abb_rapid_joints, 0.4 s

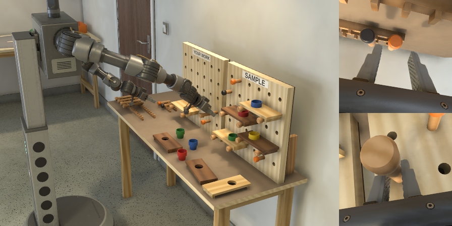R joints 70 28 -105 49 -16 -14 106, 791 -340 162, 72 3 -69, -4 100 0, 18. L joints 36 27 -77 67 18 -37 68, 670 255 59, 83 4 -55, -5 100 1, 41. Torso joints 880. Base. Camera -312 -2285 1076, 37 85 -38, 92 -40 -1
T_ROB_R: MoveAbsJ [69.7,28.3,-104.7,48.9,-16.2,-13.9,106.2], vmax, fine, tool0;
T_ROB_R: g_MoveTo 17.9;
T_ROB_L: MoveAbsJ [36.0,27.1,-76.9,66.8,18.5,-37.1,68.5], vmax, fine, tool0;
T_ROB_L: g_MoveTo 41.0;
Set_torso [880.0];
Set_base [0.0,0.0,0.0];

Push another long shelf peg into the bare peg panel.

T_ROB_R: MoveAbsJ [69.5,27.8,-104.5,47.6,-15.9,-13.0,106.0], vmax, fine, tool0;
T_ROB_R: g_MoveTo 33.8;
T_ROB_L: MoveAbsJ [36.0,27.0,-77.0,66.3,18.9,-36.5,68.5], vmax, fine, tool0;
